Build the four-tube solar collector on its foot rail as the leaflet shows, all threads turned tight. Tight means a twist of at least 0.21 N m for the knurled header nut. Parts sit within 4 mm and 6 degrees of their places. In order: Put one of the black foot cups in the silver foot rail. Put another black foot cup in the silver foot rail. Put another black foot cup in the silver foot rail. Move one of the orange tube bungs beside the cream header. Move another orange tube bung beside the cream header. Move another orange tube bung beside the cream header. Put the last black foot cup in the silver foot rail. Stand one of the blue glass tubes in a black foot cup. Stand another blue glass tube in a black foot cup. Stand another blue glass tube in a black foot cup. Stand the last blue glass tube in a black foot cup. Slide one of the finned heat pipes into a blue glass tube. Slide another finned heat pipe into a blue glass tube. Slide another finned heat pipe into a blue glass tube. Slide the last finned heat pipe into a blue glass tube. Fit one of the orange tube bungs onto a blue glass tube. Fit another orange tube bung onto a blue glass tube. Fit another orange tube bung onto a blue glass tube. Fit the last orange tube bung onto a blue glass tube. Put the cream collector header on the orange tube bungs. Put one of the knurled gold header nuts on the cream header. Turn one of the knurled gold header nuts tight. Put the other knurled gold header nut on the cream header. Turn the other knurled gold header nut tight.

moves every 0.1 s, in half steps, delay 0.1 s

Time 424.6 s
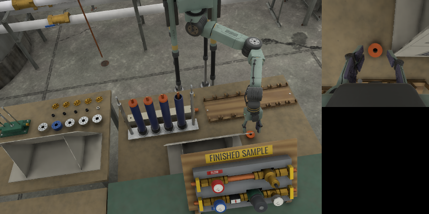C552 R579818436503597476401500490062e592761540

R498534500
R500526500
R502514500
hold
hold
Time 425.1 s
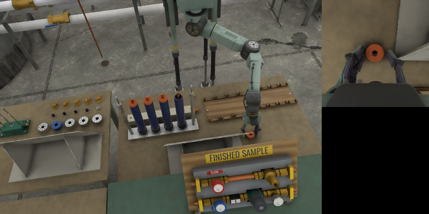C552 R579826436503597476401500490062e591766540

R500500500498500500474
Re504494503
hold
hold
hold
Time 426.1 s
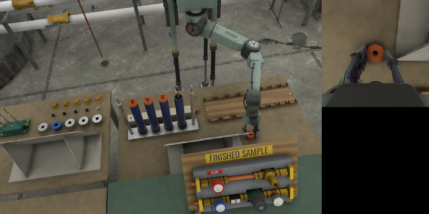C552 R579826436503597475401500490045e592765540

R496464501
R490428501500502500500
R474402501500504498500e505452493
R458400501501504494500e500444484
R441402502501504492500e495446479
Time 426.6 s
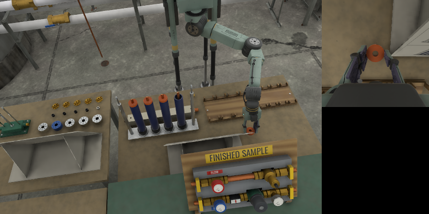C552 R576814436503597475400500491045e593759540

R431408503501506492500e489448474
R425414502501506494500e484450470
R421416502501506496500e482450467
R421420502502504498500
R417422501500504500500
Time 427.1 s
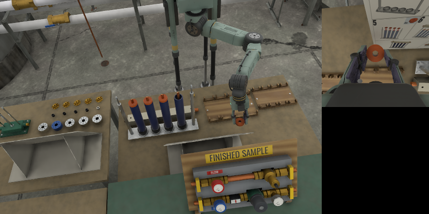C552 R559790437508597475400507495045e590746534

R411428501500504502500
R407430498499504504500e464458463
R407432498
R409432498499502504500
R407432498499504506500
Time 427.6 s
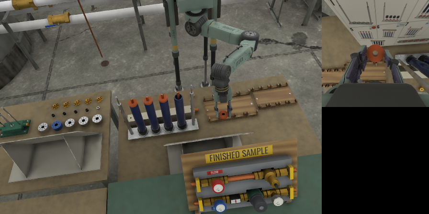C552 R536771437506597475400506498045e581735524

R407434500e450462463
R407434500499502504500e446456465
R405432500499502504500e444458468
R410434508499502506500e447464473
R411436521499504504500e449464477
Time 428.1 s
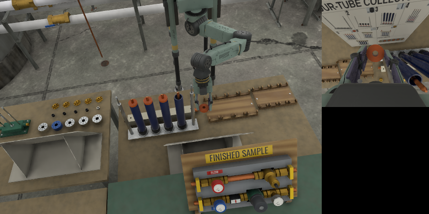C552 R512753437502597475400502501045e568725515

R416442539500506502500e461466487
R424448557500506502500e472468494
R434456570500506502500e484474500
R444464575502506500500e488478502
R457480563
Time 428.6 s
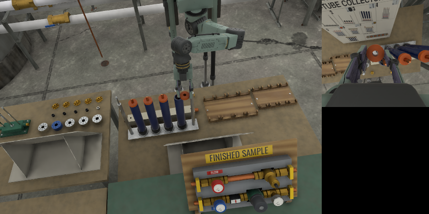C552 R490738448498597474400500505045e558717512

R470498544502504500500
R485516524502502500500
R495528509e509498505
R500524500e513488512
Re507484511
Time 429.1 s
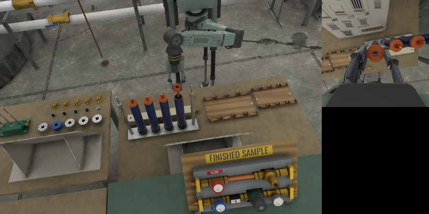C552 R483739459498597475400500507045e558715512

hold
R500500500
hold
hold
R500510500
R500518498502500500500
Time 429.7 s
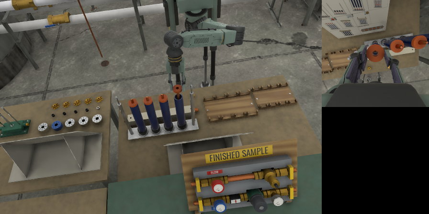C552 R483740458498597475400500507045e559713514

R500526498
R500528500
R500534502
R500538502e510512501
R500534502
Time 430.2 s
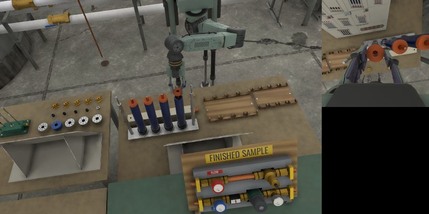C552 R483746458498597476400500507045e560717513

R502526502
R500518500
R500516500
R500516500
R500514500
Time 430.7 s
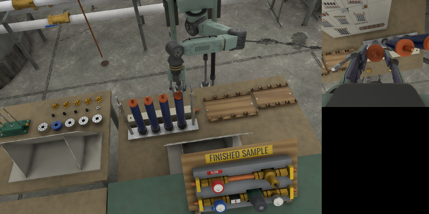C552 R483753459498597476400499507045e562719513

R500508500
hold
hold
R500500500
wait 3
R500502500500500500511
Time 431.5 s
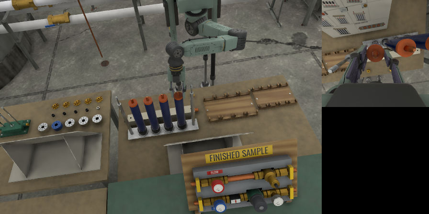C552 R483754459498597476400499507045e562720513

hold
hold
hold
hold
hold
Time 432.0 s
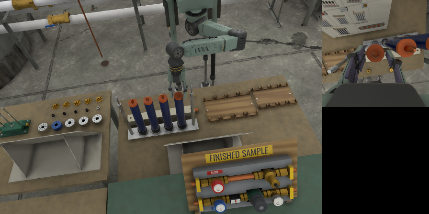C552 R483754459498597476400499507056e562720513

R500490500
R500468500
R500448500
R500444500
R500454500
R500476500
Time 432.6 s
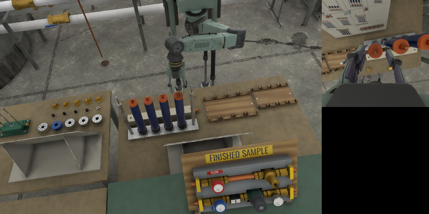C552 R483746459498597476400499507056e560717513

hold
R500500500
hold
R497502508500506500519e503494504
R492510527498516498500
R486518547496526497500
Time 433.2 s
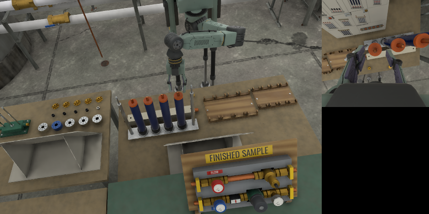C552 R483743460497597476401500510059e560715513

R482524560496532499500
R480528564496536499500
R478532562496538499500
R477536555498538500500e516526502
R472544547498538500500e510530497
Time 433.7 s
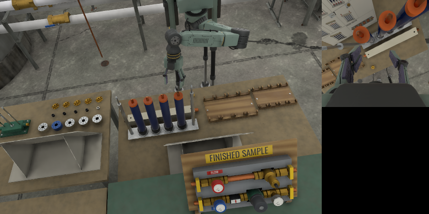C552 R478750475491596473408502540075e565720515

R471548537498538498500e503532492
R466554526500538498500e498536488
R465560518500538500500
R462568511500538500500
R463572505498538498500
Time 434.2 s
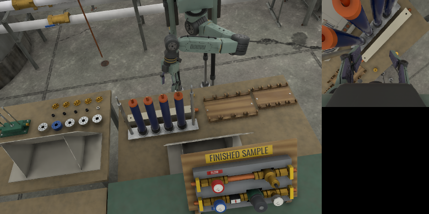C552 R469764483483596477427504569075e566729513

R464574501498538498500
R464576497498538498500e484544486
R467578494500536498500e485542488
R467582492500538498500e483546488
R465584489498538498500
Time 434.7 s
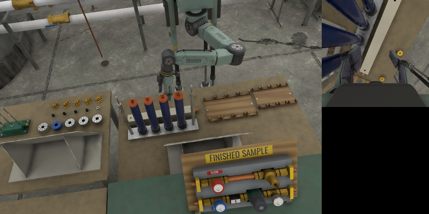C552 R460784483478596483455505589075e562741508

R467584488498536498500
R469580488498536498500
R473570488500532500500e483532494
R479554491500524500500
R487536494500514500500
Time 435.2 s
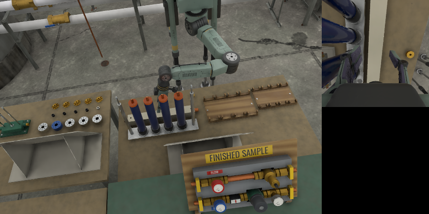C552 R452805480475596490485506599075e556753506

R494518497498508500500
hold
hold
R500528502
R498558502500500500500
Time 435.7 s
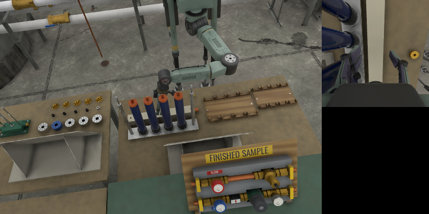C552 R451808479475596491491507599075e554755505

R500570502
R500560500500500500484
R500548502502500500500e499520504
R499538504504500501500
R499524508508500501500
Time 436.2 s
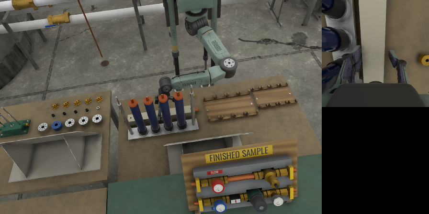C552 R450824480475596492491506599066e554763506

R500518514512500502500
R500512514510502499500
hold
hold
R499500504502500500483
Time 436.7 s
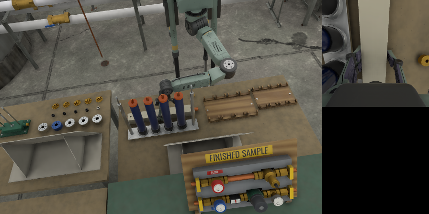C552 R451827481474597497491501600059e554765507

R500500502
hold
hold
hold
hold
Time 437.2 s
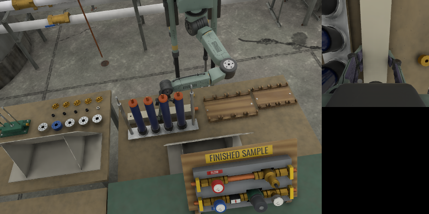C552 R451827481474597498491500600054e554766507

hold
hold
R500468502
R500432502500500500500
R498398500496500499500e500444488
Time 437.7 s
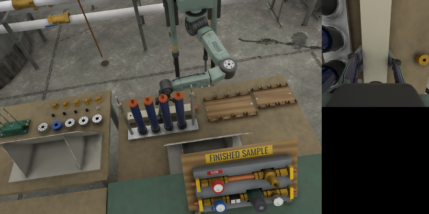C552 R451823481474597498491500600053e554765507

R500386500494500497500e500436488
R500384500494500497500e495436489
R498384500494500497500e495434491
R500388498494498499500e493434493
R501386494e494438497
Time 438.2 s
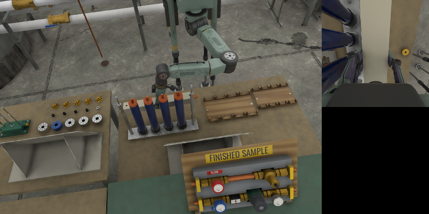C552 R450795482477597494490504599053e553750504

R503388492e494444499
R503390492502502500500e492450499
R503388492504502503500e486452498
R505392491e486450500
R505390491504500503500e486448502
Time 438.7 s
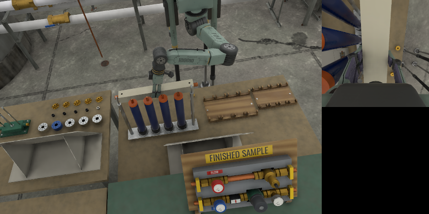C552 R451767480476597495491503600053e550735503

R506388489504500503500e483446504
R505390480504500503500e477448503
R504400466502500502500e471450502
R501410448e464454501
R501420434e456456500
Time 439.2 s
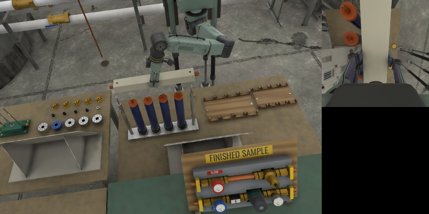C552 R452740474474597498492500600053e545722504

R500432423500498500500e450462499
R499450427e450470499
R500472439e462480501
R501492458
R501512478
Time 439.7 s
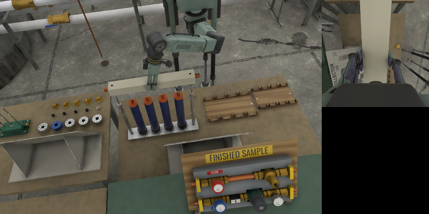C552 R452727456474597499491499600053e532713503

R501522492498498500500
R502518498
hold
R500496502
hold
hold
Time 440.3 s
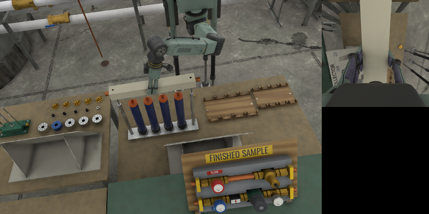C552 R453731454474597498490500600053e532715503

hold
R500498502
R502502502
R502506500
R502508500
R502508500
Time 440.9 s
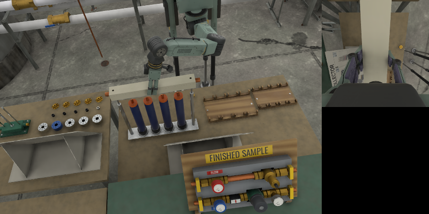C552 R452733454474597498490500600053e533716503

R502508500
R502506500
R502506502
R502506502500500502500
hold
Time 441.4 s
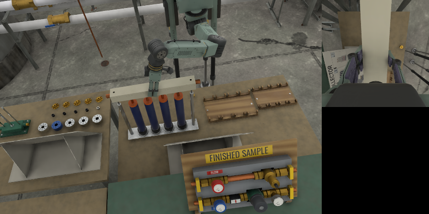C552 R453736455475597498490500600053e534718502

hold
hold
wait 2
R500498500
R500502500
R500506500
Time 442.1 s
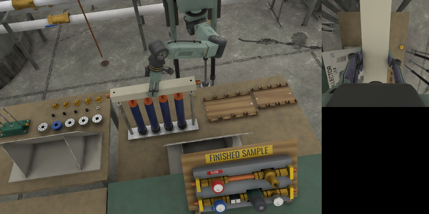C552 R453737455474596498490500600053e534719502

R502508502e506500501
R502508502e506500501
R502506502e506502501
R502506500e504504501
R500506500e504504501
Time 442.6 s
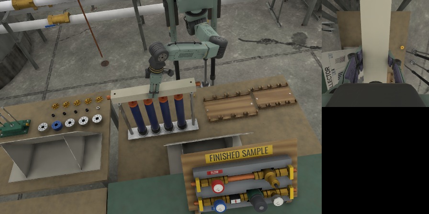C552 R453740455474596498490500600053e536720502

R500508500
R500508500
R502508500
R502506502
R502506502
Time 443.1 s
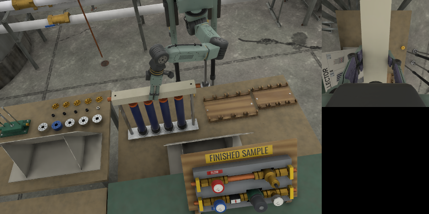C552 R453743454474596497490500600053e537722502

R500506500
R500508500
R500508502
R502506502
R502506500
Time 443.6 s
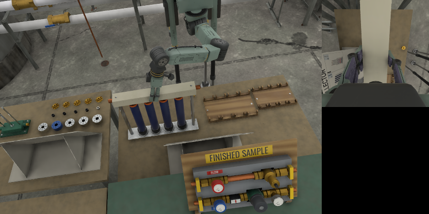C552 R453746455474596498490500600053e537724501

R500506500
R500508500
R500504502
R502500502
hold
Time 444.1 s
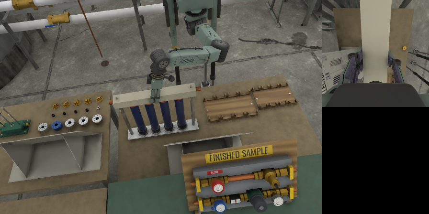C552 R453749454474596497490500600053e538726501

hold
R500502500500500500512
hold
hold
hold
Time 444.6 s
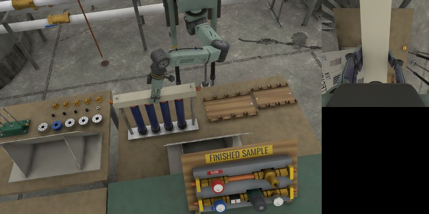C552 R453749455474596497490500600064e538726501

R500498500
R500476500
R500448500e485468504
R500426500e479454507
R500414500e474446511
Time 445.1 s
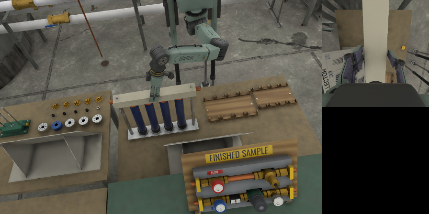C552 R453742455474596497490500600066e537723501

R500420500
R500434502
R500462500
hold
hold
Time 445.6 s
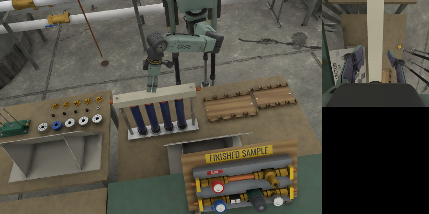C552 R453726455474596498490500600066e531713503

R500500500
hold
B499498500
B498494500
B497488500
B495482500
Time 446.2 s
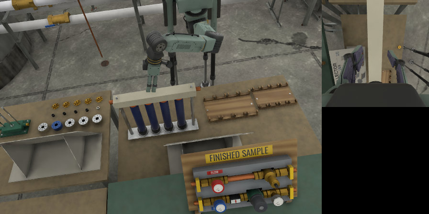C552 R452726455474596497490500600066e530713504

B493476500
B491472500
B491468500
B490464500
B489460500
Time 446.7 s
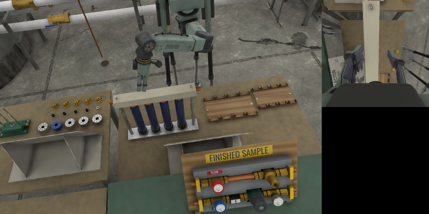C552 R439726457474596497490500600066e517713506

B488459500
B487456500
R500500500 B487457500
B487456500
B487457500
